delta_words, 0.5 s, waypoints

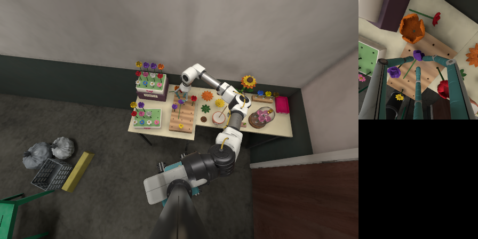R 19 1039 587, -14 99 -1, 98 14 -12, 29, tips 0 -21 199, 18 10 199, -18 10 199. Base. Camera 1177, 0 93 36, 100 0 0

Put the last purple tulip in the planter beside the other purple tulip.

R left 3 down 21 cw 1 open 18t500489500i510506500m490506500 B500500500
